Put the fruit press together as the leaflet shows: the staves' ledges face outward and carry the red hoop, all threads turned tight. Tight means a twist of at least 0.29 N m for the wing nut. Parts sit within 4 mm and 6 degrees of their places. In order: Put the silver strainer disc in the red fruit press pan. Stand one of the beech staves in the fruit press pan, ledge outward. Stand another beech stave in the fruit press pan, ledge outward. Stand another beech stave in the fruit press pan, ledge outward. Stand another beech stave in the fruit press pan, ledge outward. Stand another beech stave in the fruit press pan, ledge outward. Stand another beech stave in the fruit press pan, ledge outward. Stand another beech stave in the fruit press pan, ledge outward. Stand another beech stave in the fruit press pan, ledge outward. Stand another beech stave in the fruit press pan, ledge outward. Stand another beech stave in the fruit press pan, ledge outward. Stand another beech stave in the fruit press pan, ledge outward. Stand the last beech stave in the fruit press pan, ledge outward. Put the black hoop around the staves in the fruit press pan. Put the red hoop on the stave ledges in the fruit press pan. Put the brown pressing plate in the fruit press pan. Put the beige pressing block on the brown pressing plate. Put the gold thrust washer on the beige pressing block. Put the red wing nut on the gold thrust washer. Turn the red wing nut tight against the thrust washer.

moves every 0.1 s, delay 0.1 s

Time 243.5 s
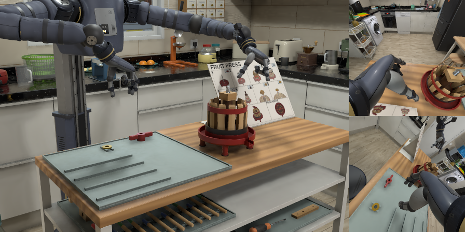C516 R453574580500600500581500558054t514512624i524581625m506581625r490540566l479539559e358513555 L577566624471582451414500551071t515512623i515397625m506456574r490460566l479461559e528521729

R474549497500501500500
R480545497
R487539498
R494532499
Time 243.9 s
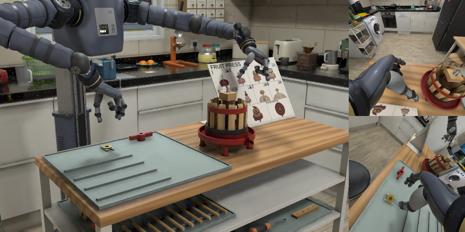C516 R442596579500600500582500558054t514512624i524581625m506581625r490540566l479539559e354512557 L577566624471582451414500551071t515512623i515397625m506456574r490460566l479461559e528521729

R498526500
R499518501
R500509500
R500503500
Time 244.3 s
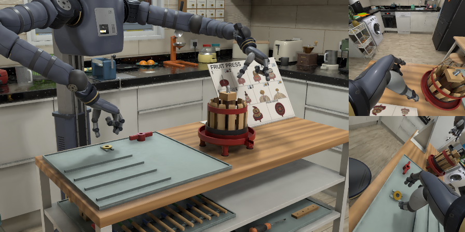C516 R441607578500600500582500558054t514512624i524581625m506581625r490540566l479539559e356517556 L577566624471582451414500551071t515512623i515397625m506456574r490460566l479461559e528521729

hold
hold
R500506500t501505500i500496500m500496500
R499513500i500495500m500495500
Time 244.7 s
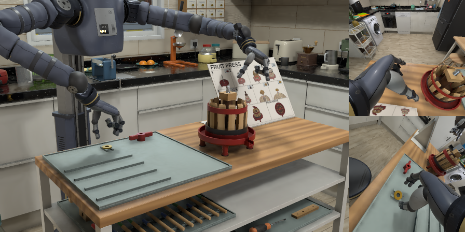C516 R441608578500600500582500558054t514512624i524581625m506581625r490540566l479539559e356518556 L577566624471582451414500551071t515512623i515397625m506456574r490460566l479461559e528521729

R498519501t500505500i500495500
R499521501t500504500i500498500
R499518501t500501500i500499500e507508499
R500512500t500504500i500497500m500497500
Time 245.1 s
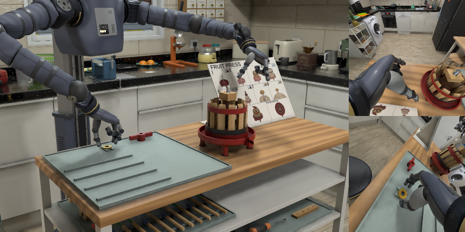C516 R440617579500600500582500558043t515518624i524576625m506576625r490540566l479539559e358522556 L577566624471582451414500551071t515512623i515397625m506456574r490460566l479461559e528521729

R500506500t500499500i500499500m500499500
R499503500t500499500m500501500
R500501500i500501500m500501500
Rm500501500
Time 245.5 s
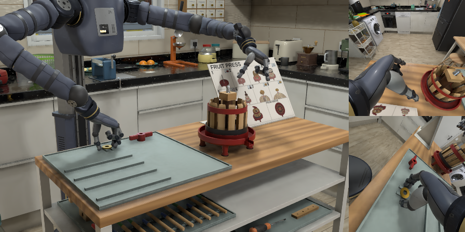C516 R440619579500600500582500558043t515518624i524575625m506576625r490540566l479539559e360523556 L577566624471582451414500551071t515512623i515397625m506456574r490460566l479461559e528521729

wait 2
Rt500505500i500495500m500495500
hold
Rt500505500i500494500m500495500
Rt500504500i500494500m500495500
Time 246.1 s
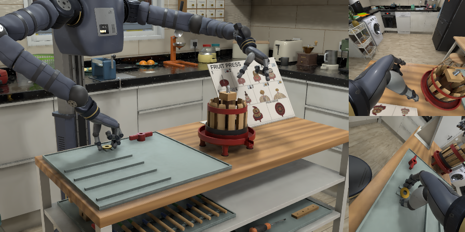C516 R440619579500600500582500558035t515521624i524571626m506572625r490540566l479539559e360523556 L577566624471582451414500551071t515512623i515397625m506456574r490460566l479461559e528521729

Rt500504500i500494500m500495500
Rt500504500i500494500m500495500
Rt500499500i500499500m500495500
Rt500505499i499497499m500498499
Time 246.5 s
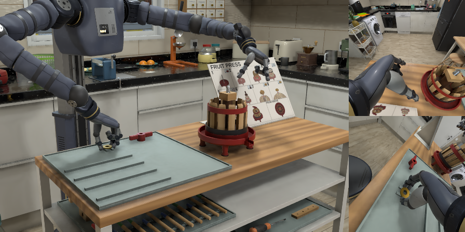C516 R440619579500600500582500558028t515524625i524567626m506567626r490540566l479539559e360523556 L577566624471582451414500551071t515512623i515397625m506456574r490460566l479461559e528521729

Rt501511497i499494498m500497498r500500497l500501498
Rt501516496i499492497m500495497l500500497
R499498500i499492498r500500497l501500497
R500494500i499491498m499493498r500500497l501500498
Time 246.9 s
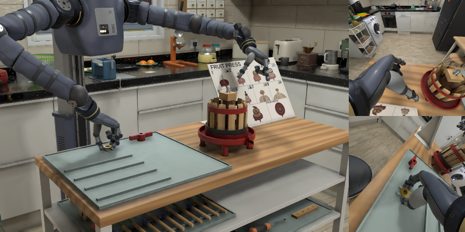C516 R440619579500600500582500558026t515526624i524566625m507567625r490540563l479539557e360523556 L577566624471582451414500551071t515512623i515397625m506456574r490460566l479461559e528521729

R501487500r500500497l501501498
R502479500l500500498
R507471498500502501500t502511497i499493498m500495498r500500497l500500498
R517464496500505500500t501509498i499495498l500500498
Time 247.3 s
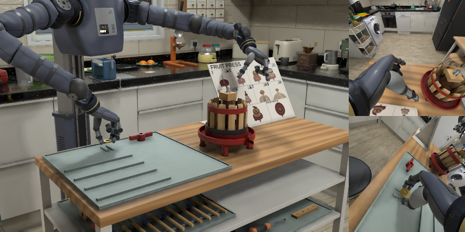C516 R441612579500600500582500558026t515525624i524565625m506567625r490540560l479540555e358520556 L577566624471582451414500551071t515512623i515397625m506456574r490460566l479461559e528521729

R526458495500507500500m500496499r500501497l500501498
R532455494500508500500i499496499l500501498
R534453493500509500500
R535453492500510500500m500495498r499501499l500501499
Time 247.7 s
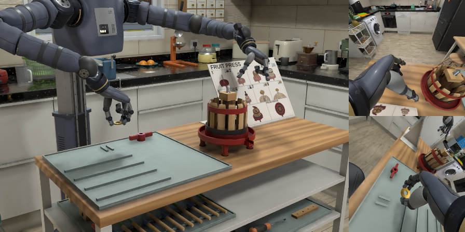C516 R453594576500600500588500548026t515525624i524565625m506567625r490541557l479541552e359517555 L577566624471582451414500551071t515512623i515397625m506456574r490460566l479461559e528521729

R535453492500510500500
R535453493500509500500
R535454493500509500500r500501499e527501493
R536455493500510500500e531500493
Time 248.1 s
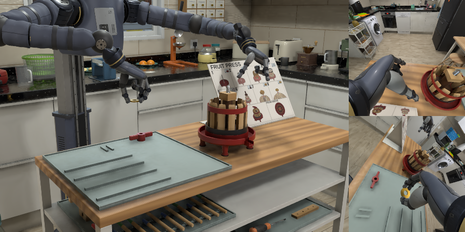C516 R468573572500600500594500535026t515525624i524565625m506567625r490542557l478541551e366518553 L577566624471582451414500551071t515512623i515397625m506456574r490460566l479461559e528521729

R540462495500510500500e539504494
R546474499500509500500e545506495
R552486503500509500500
R556494506500510500500
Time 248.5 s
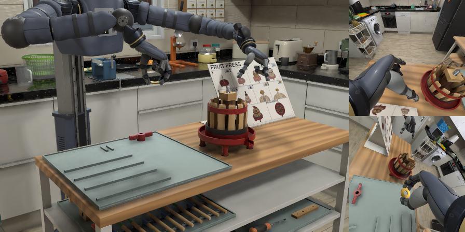C516 R486559571500600500598500521026t515525624i524565625m506567625r490542556l478541551e383519550 L577566624471582451414500551071t515512623i515397625m506456574r490460566l479461559e528521729

R558499507500510500500t501512498i499494499m500494498r500501500
R559501507499509499500t501513497
R558501509499509499500t501514497m500493498
R557500512499510499500i499493498
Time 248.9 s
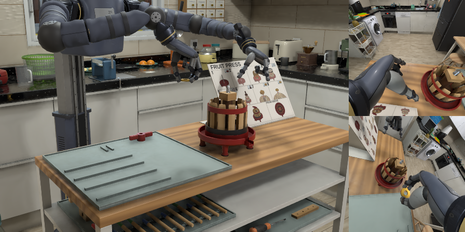C516 R512558573499600501600501507025t515526624i524565626m506567625r490543556l478541551e408523553 L577566624471582451414500551071t515512623i515397625m506456574r490460566l479461559e528521729

R555499518499510499500
R552500526499510500500
R547501529499509499500e546493528
R541502529499508499500
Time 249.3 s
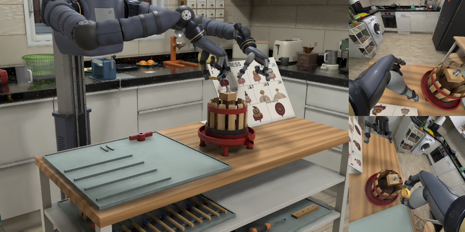C516 R536558582499600500600501492025t515526624i524564625m506566625r490543556l478541551e432523563 L577566624471582451414500551071t515512623i515397625m506456574r490460566l479461559e528521729

R530506523500506499500
R517512514500503499500
R507515505500502499500
R501512501t500511498i499495499m500494498
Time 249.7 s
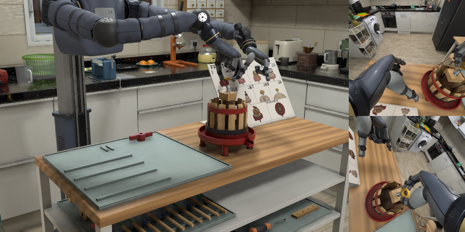C516 R547561590499600500599501484025t515526624i524564625m506566625r490543556l478541551e445521573 L577566625471582451414500551071t515512623i515397625m506456574r490460566l479461559e528521729

R500507500t500509498i499496499m500495498
hold
hold
hold
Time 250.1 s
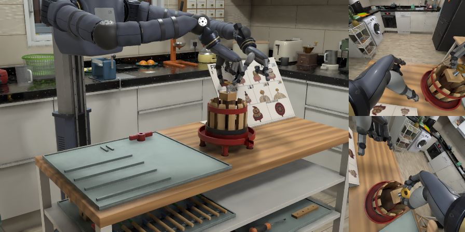C516 R548564590500600500599500484026t515525624i524564626m506567625r490543556l478541551e446523574 L577566624471582451414500551071t515512623i515397625m506456574r490460566l479461559e528521729

hold
R499500499
hold
R499500499
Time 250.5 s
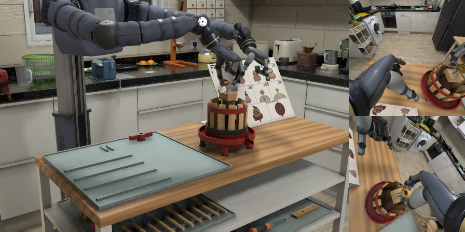C516 R547564590500600500599500484026t515525624i524564626m506566625r490543556l478541551e446523574 L577566624471582451414500551071t515512623i515397625m506456574r490460566l479461559e528521729

hold
R499500500
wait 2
R500501501
R500503502
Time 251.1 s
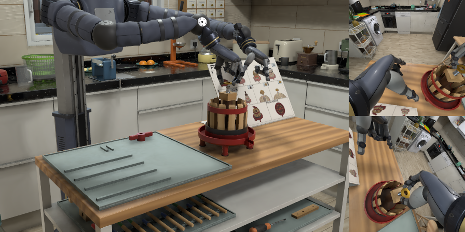C516 R547564590500600500599500484026t515525624i524564626m506566625r490543556l478541551e445523573 L577566624471582451414500551071t515512623i515397625m506456574r490460566l479461559e528521729

R500505502
R500507501
R500508501
R500508500
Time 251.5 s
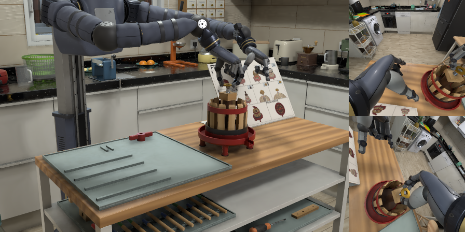C516 R547566591500600500599500484026t515525624i524564626m506566625r490543556l478541551e445525574 L577566625471582451414500551071t515512623i515397625m506456574r490460566l479461559e528521729

R500509500
R500508500
R500506500
hold
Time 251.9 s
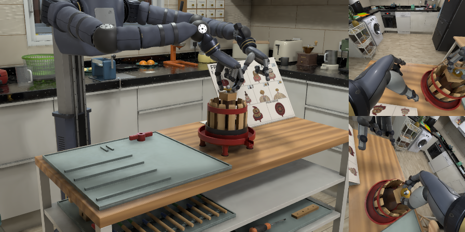C516 R547570591500600500599500484026t515525624i524564626m506567625r490543556l478541551e445526574 L577566624471582451414500551071t515512623i515397625m506456574r490460566l479461559e528521729

R499501500
hold
hold
Rt501508498i499496499m500496499
Rt500503500i500499500m500499500
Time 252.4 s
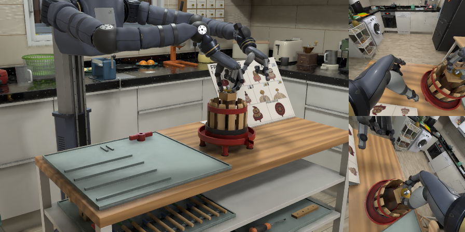C516 R547570591500600500599500484026t515525624i524564625m506567625r490543556l478541551e445527574 L577566625471582451414500551071t515512623i515397625m506456574r490460566l479461559e528521729

Rt500499500i500501500m500501500
Rt500498500i500502500m500502500
Rt500497500i500504500m500503500
Rt500496500i500505500m500504500
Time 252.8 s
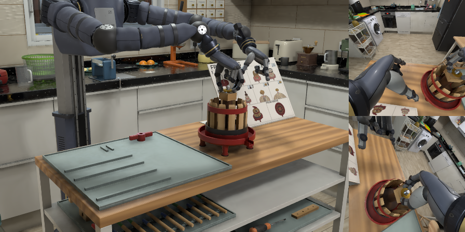C516 R547570591500600500599500484029t514524624i524566625m506568625r490543556l478541551e445527574 L577566625471582451414500551071t515512623i515397625m506456574r490460566l479461559e528521729

Rt500488500i500516500m500512500r500499502l500499501
Rt501487500i500517500m500513500r500498506l500498505
Rt501488499i499515499m500512499r500499505l500499504
Rt500498500i500503500m500508500r500499503l500499503
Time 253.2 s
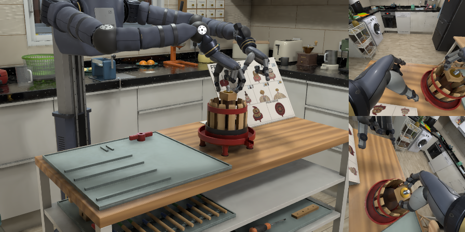C516 R547571591500600500599500484053t515513624i524581625m506580625r490541560l478540554e445527574 L577566625471582451414500551071t515512623i515397625m506456574r490460566l479461559e528521729

Rt500503500i500497500m500501500r500500502l501500502
R500497500m500496501r500500502
R500494500i500497500r500500502
R500487500r500500502l500500502
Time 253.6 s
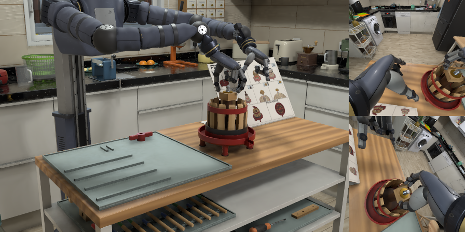C516 R547570591500600500599500484053t515514624i524581625m506582625r490541563l479540557e445527574 L577566624471582451414500551071t515512623i515397625m506456574r490460566l479461559e528521729

R499480500r500500502
R493476501500501500500l500500502
R484476503500503500500r500499501
R469484505500507500500r500499501e482495482
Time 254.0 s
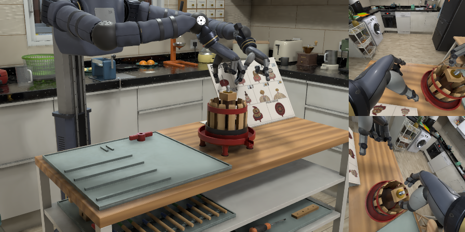C516 R545561591500600500598500482051t515514624i524580625m506580626r490541565l478539559e445524573 L577566625471582451414500551071t515512623i515397625m506456574r490460566l479461559e528521729

R454493507500511500500e471499476
R445498508500513501500
R442501509500513501500
R441501509500513501500
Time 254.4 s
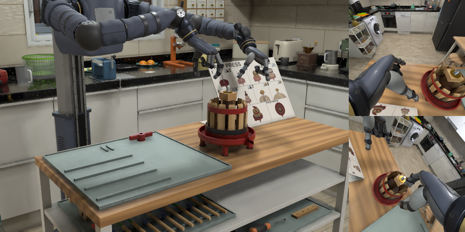C516 R525558594501600500594499466051t515514624i524580625m506580626r490540566l479540559e434523564 L577566624471582451414500551071t515512623i515397625m506456574r490460566l479461559e528521729

R441501510500514501500
R442502510500514501500
R444506509501514502500e477504491
R450517507501514502500e480507494
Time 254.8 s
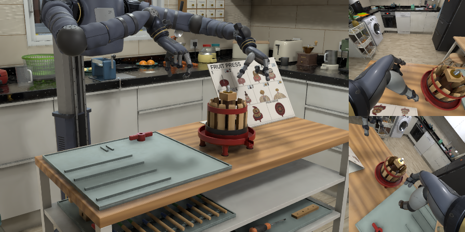C516 R500559598501600500585499448051t515514624i524580625m506580626r490540566l479540559e421526558 L577566625471582451414500551071t515512623i515397625m506456574r490460566l479461559e528521729

R457530506500513501500
R464542506500513501500
R468549506500514501500
R469551505500514501500
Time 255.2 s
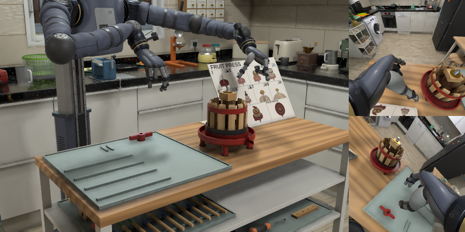C516 R482573601501600500573500432051t515514624i524580625m506580626r490540566l479540559e412532557 L577566624471582451414500551071t515512623i515397625m506456574r490460566l479461559e528521729

R471550505500513501500e485524507
R476546504500510501500
R482541503500507500500
R490535502500504500500
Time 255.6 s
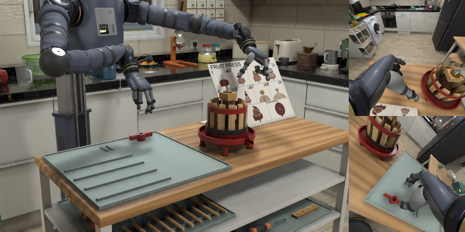C516 R471594603500600500560500420051t515514624i524580625m506580626r490540566l479540559e405543560 L577566625471582451414500551071t515512623i515397625m506456574r490460566l479461559e528521729

R496529501
R500520501
R500512500e501501501
R500506500
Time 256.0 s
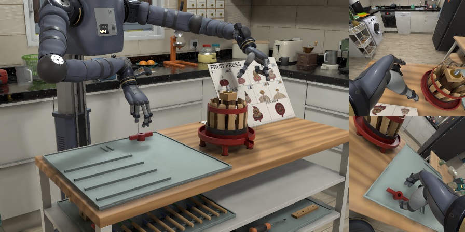C516 R469605604500600500558500419051t515514624i524580625m506580626r490540566l479540559e402549562 L577566624471582451414500551071t515512623i515397625m506456574r490460566l479461559e528521729

hold
hold
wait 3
R501499501
hold
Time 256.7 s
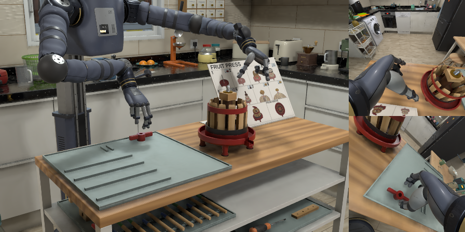C516 R469606604500600500558500419051t515514624i524580625m506580626r490540566l479540559e402549562 L577566624471582451414500551071t515512623i515397625m506456574r490460566l479461559e528521729

hold
hold
R499506500
R499513500
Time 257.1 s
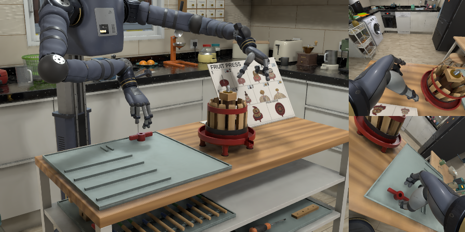C516 R469606604500600500558500419051t515514624i524580625m506580626r490540566l479540559e403549562 L577566624471582451414500551071t515512623i515397625m506456574r490460566l479461559e528521729

R498519500
R499521499
R499519500
R499513500
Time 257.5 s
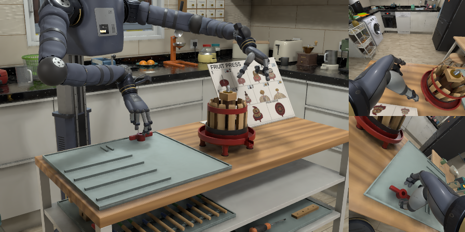C516 R469613604500600500558500419051t515514624i524580625m506580626r490540566l479540559e401551564 L577566624471582451414500551071t515512623i515397625m506456574r490460566l479461559e528521729

R500507500
R500503500
hold
hold
